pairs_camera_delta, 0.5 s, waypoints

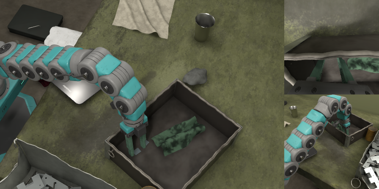R -16 176 1485, 8 71 70, 77 -48 41, 38. Camera 1341, 8 -58 -81

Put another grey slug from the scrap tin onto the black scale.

position x=+0 y=+8 z=+11 rotation rx=+0.6 ry=-0.7 rz=+0.3
